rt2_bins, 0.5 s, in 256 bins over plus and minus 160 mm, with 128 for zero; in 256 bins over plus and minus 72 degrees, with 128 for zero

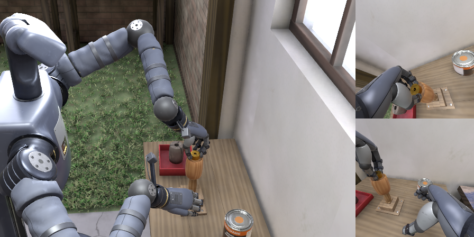R 461 -111 168, 8 57 -82, 99 -13 0, 85, tips 15 -3 125, 21 96 125, 4 96 125, -12 97 122, -28 97 106. L 529 33 226, 0 -1 -100, -95 -30 0, 23, tips 15 -29 124, 21 -67 126, 4 -67 125, -12 -60 121, -28 -62 109. Base. Camera 295 -1014 1117, 13 81 -57, 99 -13 4

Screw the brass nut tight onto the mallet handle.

0 128 128 128 128 128 128 30 128 128 128 128 128 128 128 128 128 128 128 128 128 128 128 128 128 128 128 128 90 234 128 128 128 128 128 128 128 128 128 128 128 128 128 128 128 128 128 128
